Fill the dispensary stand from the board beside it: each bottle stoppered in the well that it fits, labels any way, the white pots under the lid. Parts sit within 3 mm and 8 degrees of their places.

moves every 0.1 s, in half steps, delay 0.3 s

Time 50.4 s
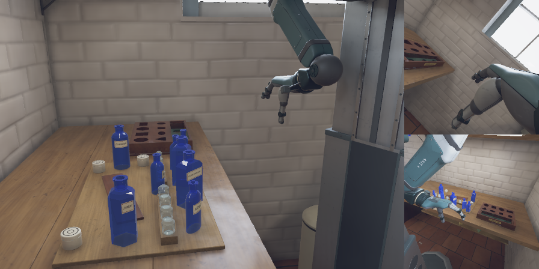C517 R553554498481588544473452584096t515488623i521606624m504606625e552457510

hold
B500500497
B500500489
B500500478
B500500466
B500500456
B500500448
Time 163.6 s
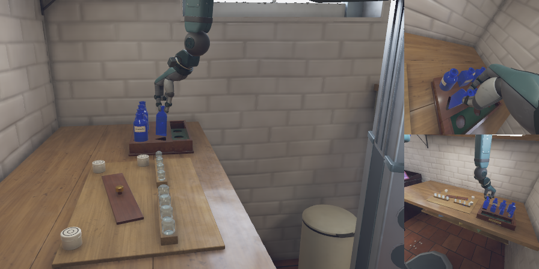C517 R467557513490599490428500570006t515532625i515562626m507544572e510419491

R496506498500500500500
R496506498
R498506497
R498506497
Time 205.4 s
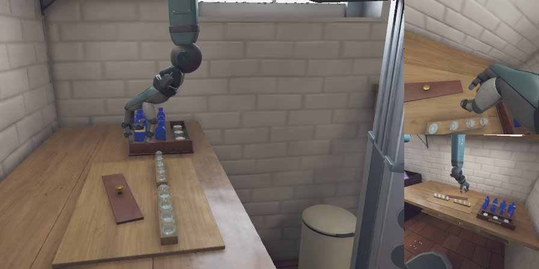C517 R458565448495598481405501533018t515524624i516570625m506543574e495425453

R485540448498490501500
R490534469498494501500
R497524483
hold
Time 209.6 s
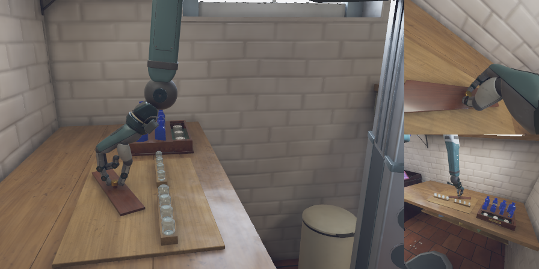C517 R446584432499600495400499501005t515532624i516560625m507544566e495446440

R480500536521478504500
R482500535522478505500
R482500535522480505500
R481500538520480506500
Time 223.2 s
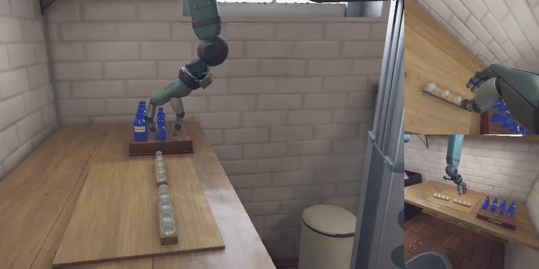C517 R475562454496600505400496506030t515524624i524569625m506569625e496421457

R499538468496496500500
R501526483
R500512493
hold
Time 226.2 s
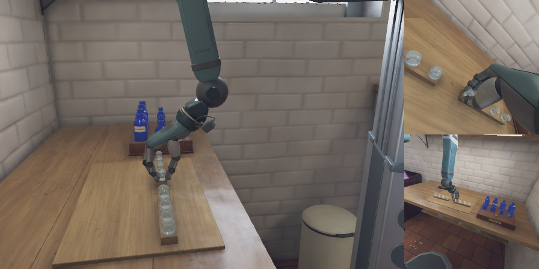C517 R474583438495600500400495498010t516533624i524558626m507558625e494445442

hold
R500498500
R500490500
R500478504
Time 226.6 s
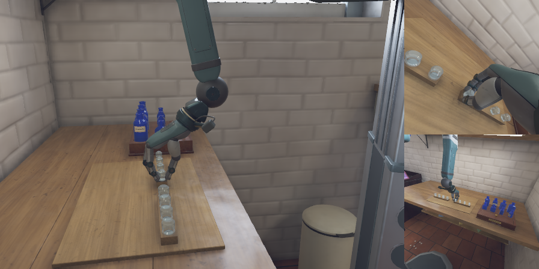C517 R474583438495600500400495498010t515533624i524558626m507558626e494445442

R498458513500502500500
R498440523500506500500
R495434541500512500500
R492434559500516500500t501508498
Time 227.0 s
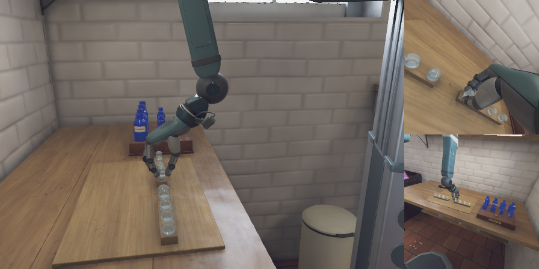C517 R474581438495600500400495498010t515533624i524557626m507558625e494442443

R492446578500520500500m499495498
R489458593500524500500t501510497i499496498
R488468603500526500500
R489474608500526500500
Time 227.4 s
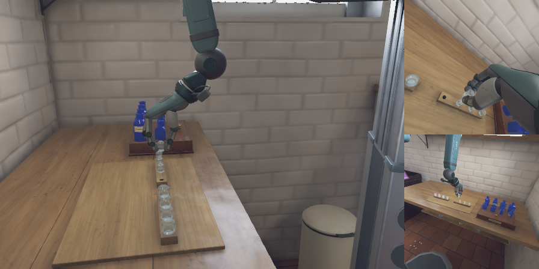C517 R472566448495600500400495507010t516533624i524557626m507558625e494429449

R488478611500526500500m500495498
R488478611502524499500t500506498i500497499m500496498
R488478611502524499500t500507498
R490478610500522500500
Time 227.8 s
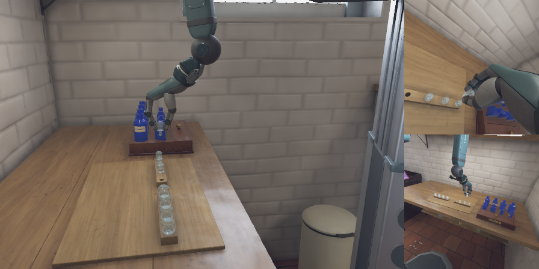C517 R470560467495600501403495524010t516533624i524558625m506558625e498421465

R489486605500520500500t500508498
R491494597500518500500
R493506580500514500500i499496499
R496516561501510502500t500509498
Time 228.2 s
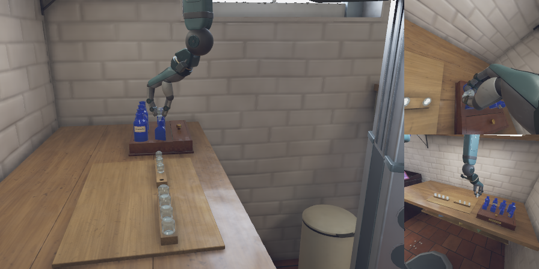C517 R467555493496600502410495543010t516533624i524557625m506558625e503416479

R499520540501506502500m500495498
R500516523500504500500t500508498i499497499m500496499
Rt500507498
hold
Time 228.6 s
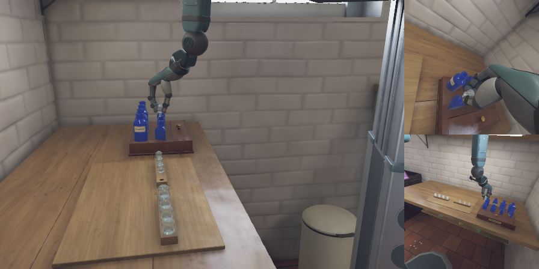C517 R465557509496600502415495552010t516533624i524557625m506558625e507418487

R501500502
hold
hold
hold
R500502500502498499500t500511497i499495499m499494498
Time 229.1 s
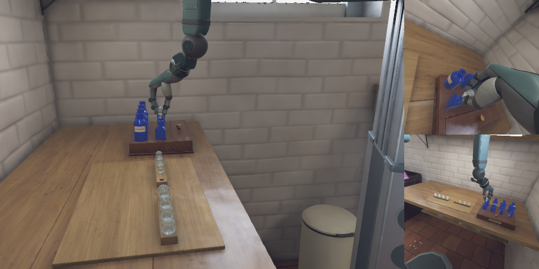C517 R465558511496600502415495553010t516533624i524558625m506558626e508420489

R500504500502496496500t501513496i499494498m499493497
R500506500502494496500t501514496i499493498m500492497
R500506500502496496500
R502510499
R502512499
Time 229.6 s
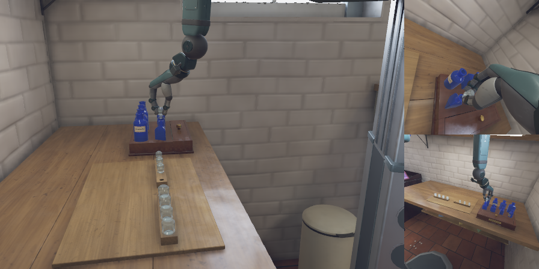C517 R465559511496600503415495552009t516533624i524557626m506558626e508421489

R500514500
R499514498t501515495m499492496
R499514498t501516494i498493497m499491496
Rt501518494i498492497m499490496
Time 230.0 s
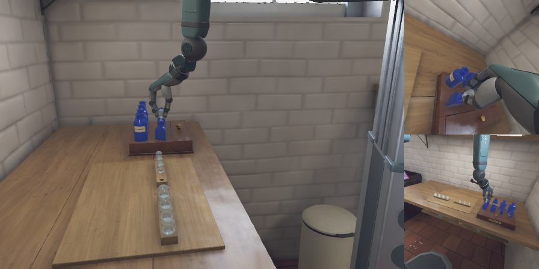C517 R465561511498600504413497550008t516534624i525556625m507558626e507422489

R502508499t501519493
hold
R502510499t502523491i497490496m499488494
R502518499t504535483i496484493m499482490
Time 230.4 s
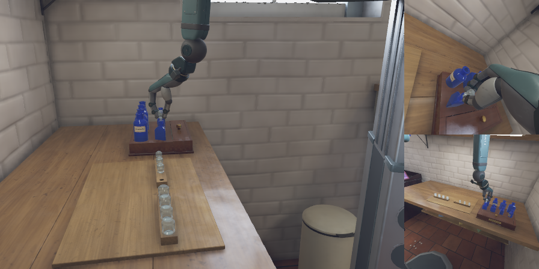C517 R465562511498600504413496550007t516534624i524556625m506557625e507424489

R502530499t505538480i496482492m498480489
R503536498i496481491
R503538498
R501534497i493482491
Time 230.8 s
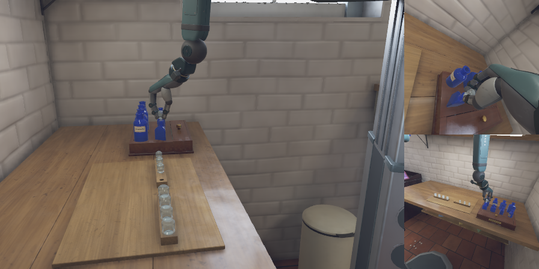C517 R465563511498600504413496550004t516536623i524556625m503555624e507424489

R501532494498500497500i498476490
R501532494
Ri494477490m499490493
Rt500528487i499480492m499493495
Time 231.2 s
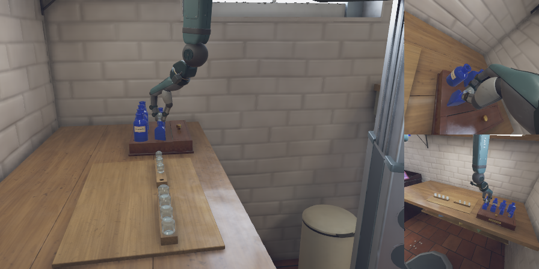C517 R466564511497600505413495550002t521537623i525560626m506548622e507427489

R500522500t500509497i500492498m500498499
R497510502t501496501i495502500m501503502
R498504504t501495501i497502500m501506503
R501496502t500495500i499504499m501509503
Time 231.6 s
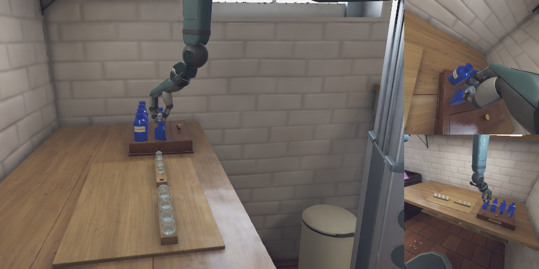C517 R466565510498600504413496550000t520539622i527561626m505546619e507427489

Rt497486500i498512498m501526505
R501498502t495487501i499512498m501528505
Rt495492501i500507499m500528504
Ri501500501m500510502
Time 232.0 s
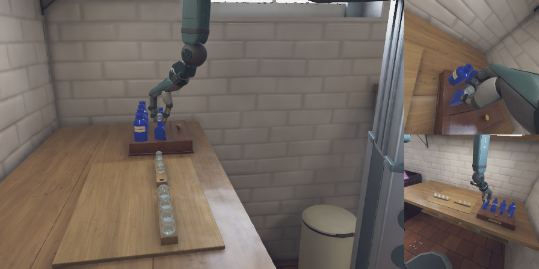C517 R466565510498600504413497549010t521533623i524566626m506549620e507426489

Ri501497501m500499501
Rt499500500i500497500m500494500
R500498500t499502500i500496500m500495500
R500490500t499501500i500498500m500499500
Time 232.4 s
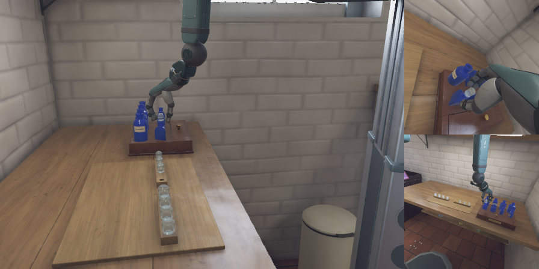C517 R466565510499600504413497550039t516522624i524574625m506578625e507426489

R501480497t500511498i500495499m500496499
R502466487500498500500t500501500i500499500m500499500
R503454475500496500500t501511498i499493499m500494499
R505456455500492500500t500496501i500501500m500499500
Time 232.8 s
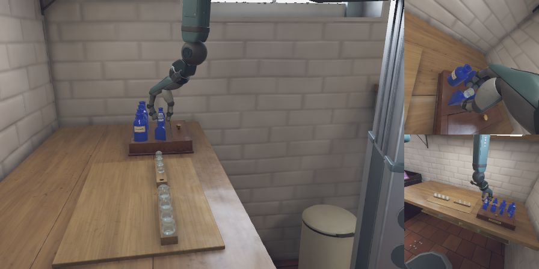C517 R466563511498600504413497550033t515524624i524570626m506572625e507425489

R506470433500488500500
R507492416498486501500
R510512405498484501500
R511526399498480501500
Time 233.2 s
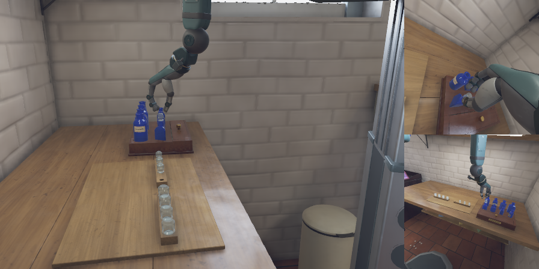C517 R467554503498600504411496546023t516529624i523567625m506568625e507416486

R510532398498480501500
R510534398498478501500
R510536398498478501500
R510538402498478501500
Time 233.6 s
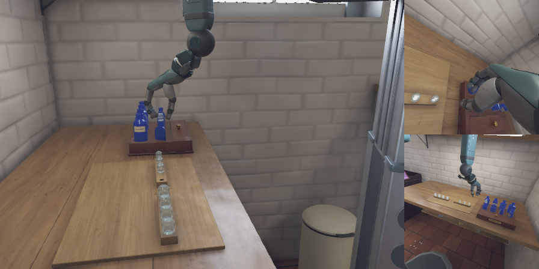C517 R469557483497600503406496534029t515525624i524569625m506569625e502417476

R510540409498480501500
R506542426498484501500
R503542444498488501500
R503534463498492501500
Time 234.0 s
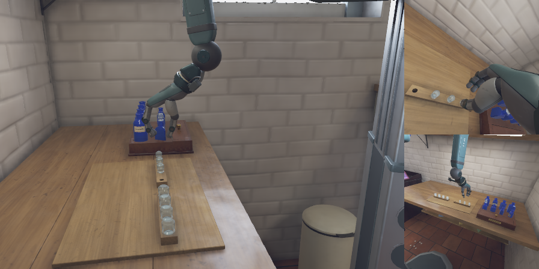C517 R471565462496600502402495518029t515525624i524569625m506569625e497425463

R502522480
R501510490500498500500
hold
hold
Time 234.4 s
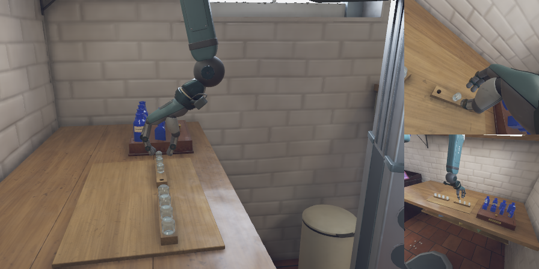C517 R472573452495600501401495510029t515525624i524569625m506569625e494434454

hold
R501520497
R499538494500498500500
R499544494
R498540497
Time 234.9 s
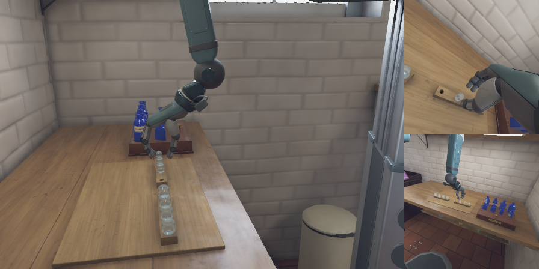C517 R472574451495600501401495509029t515525624i524569625m506569625e494435453

R500524500
hold
hold
hold
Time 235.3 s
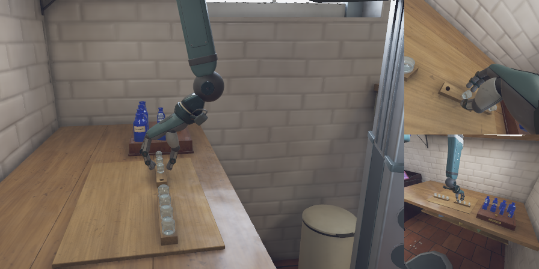C517 R472582450495600501400495508030t515525624i524569625m506569625e494443452

Rt500505500i500496500m500496500
hold
Rt500505500m500496500
Rt500504500i500496500m500496500
Rt500504500i500496500m500496500
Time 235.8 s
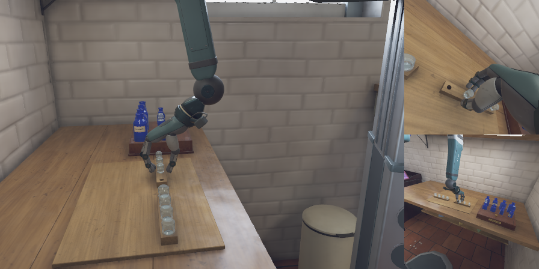C517 R472583450495600501400495508028t515525624i524568625m506568625e495444452

Rt500504500i500496500m500496500
Rt500504500i500496500m500496500
Rt500504500i500496500m500496500
Rt500501500i500501500m500501500
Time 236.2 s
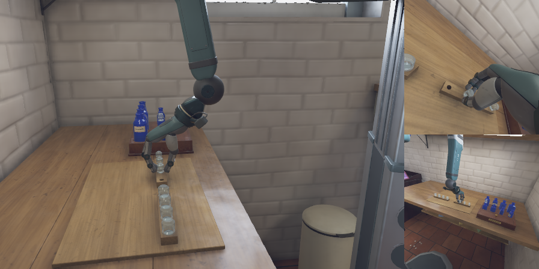C517 R472583450495600501400495508016t515532624i524562625m506562625e495444452

Rt500505498i500499499m500499499
Rt500509497i499497499m500497499
Rt501510496i499495498m500495498
Rt501509497
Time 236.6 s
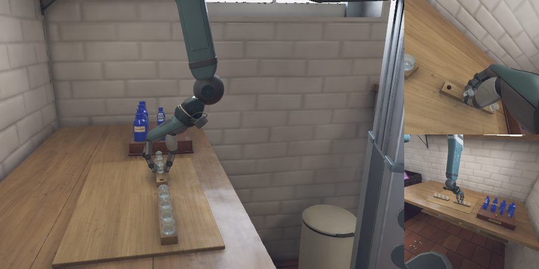C517 R472583450495600501400495508013t516533625i524561625m507561625e495444452

Ri499494499m499495498
Rt500508498i499495499
hold
hold
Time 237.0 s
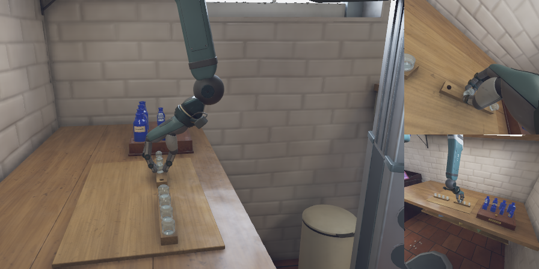C517 R472583450495600501400495508010t516535624i524561625m507560625e495444452

R500490500
R499476503
R500456507500502500500
R498436515500504500500
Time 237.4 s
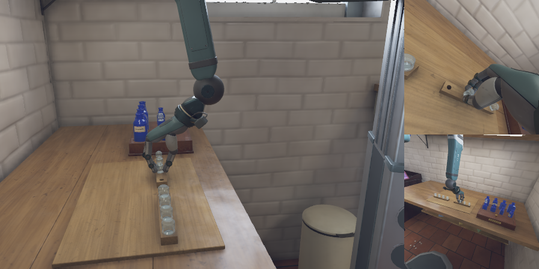C517 R472583450495600501400495508010t515535624i524561625m506560625e495444452

R497424530500508500500
R496420547500512500500
R494428567500518500500
R490442583500520500500
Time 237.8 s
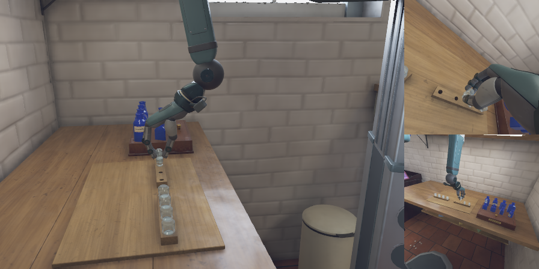C517 R471572453495600501401495511010t515535624i524561625m506560625e494435453

R489456596500522500500
R490468602499524498500
R489474608500524500500
R488478611500524500500
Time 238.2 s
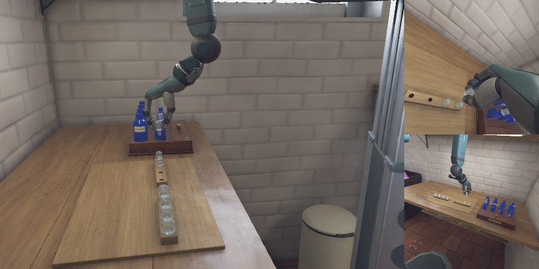C517 R470558468495600501403495524010t515535624i524561625m506560625e497420463

R489480612500522500500
R491480611502522499500
R491482611502520499500
R492488608500518500500
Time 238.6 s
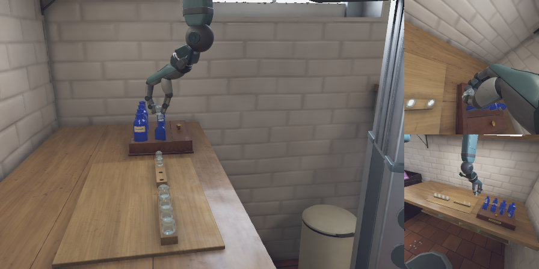C517 R467552490496600501409495541010t515535624i524561625m506560625e503414476

R492500601501518502500
R493516591501514502500
R495532571502510499500
R497540549500506500500
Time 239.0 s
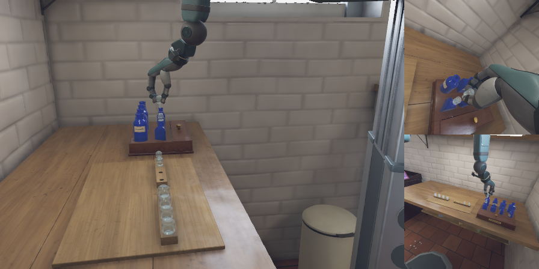C517 R464549513496600502416495554010t515535624i524561625m506560625e509412488

R499534529501504502500
R501522513501502502500
R501512506
R501504502
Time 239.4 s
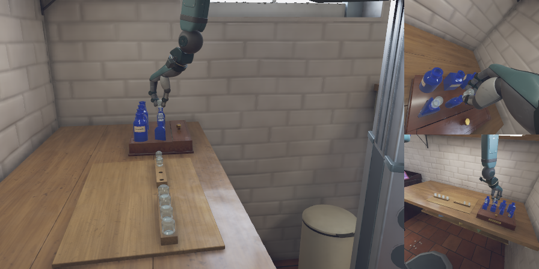C517 R463556527496600503420496560010t515535624i524561625m506560625e512420495

hold
hold
R500502500t500510497i499494498m500495498
R500504500501502502500t501516494i498491496m500492496
R499504498499502503500t501517494i498490496m500491496
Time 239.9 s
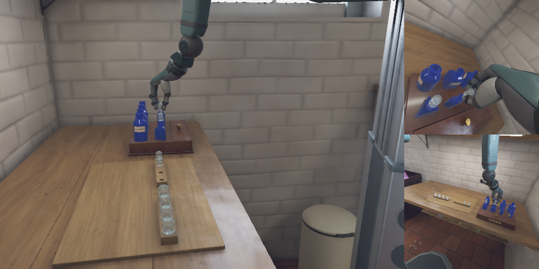C517 R463558528496600503420495560010t515535624i524561625m506560625e512423496

R499506498499502503500
R500508500i499491497
R502512499
R502514499
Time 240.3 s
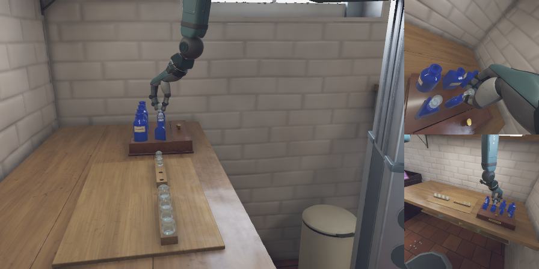C517 R463559528495600503421494561009t515536624i523560625m506559624e512424496

R502514499
R502512499
hold
hold
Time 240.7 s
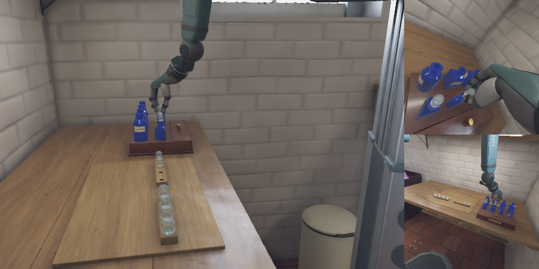C517 R463561528494600503421493561008t515537623i524559625m506559624e512426496

R500506500
R500508500t502519492i498489496m500490495
R502516499t504531485i497483493m499484492
R502528499t505535482i496481492m499482491
R502536499
R502538496t506535480i496482492m499483491
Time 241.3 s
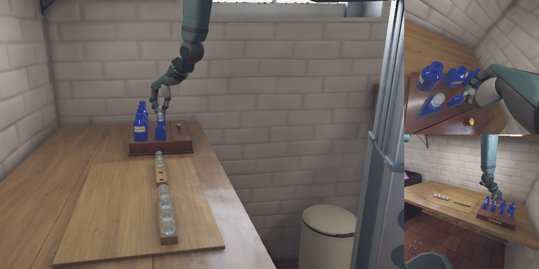C517 R463562528494600503421493561007t515537623i524559625m506559624e512427496

R502534496
hold
hold
R501524494t504527487i497486495m498487494
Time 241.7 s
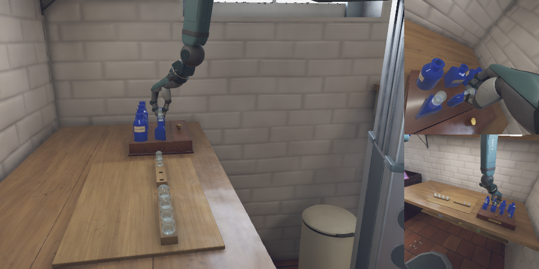C517 R463564528493600504422492562006t515538623i523559624m508559624e511430496

R501516494t501510497i499495499m499495499
R502508496t500499500i500501500m500501500
R502504496t500497500i500503500m501503500
R501502497t500496500i500505500m501505500
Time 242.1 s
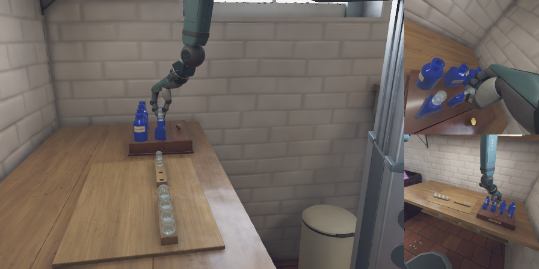C517 R463564528493600504422492561006t515538622i524559624m508559624e511430496

Rt500490500i500509500m500509501
Rt500489501i499509500m500510501
R500500500t500493501i500504501m499505501
Rm499501501
